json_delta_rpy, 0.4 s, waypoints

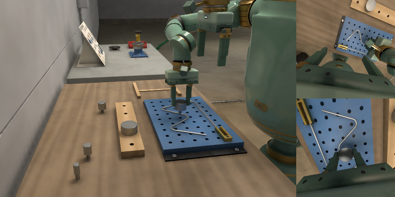R 365 -155 78, 1 10 -100, 100 -9 0, 43. L 350 -3 281, 0 0 -100, 0 -100 0, 110. Base. Camera 701 615 436, -24 -89 -38, -96 26 0

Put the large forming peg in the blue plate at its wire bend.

{"right": {"position": {"x": -2.3, "y": 1.9, "z": -4.0}, "rotation": {"roll": 0.2, "pitch": 0.1, "yaw": 0.0}, "grip": 0.30}, "left": {"position": {"x": 0.0, "y": -0.3, "z": 0.0}}}
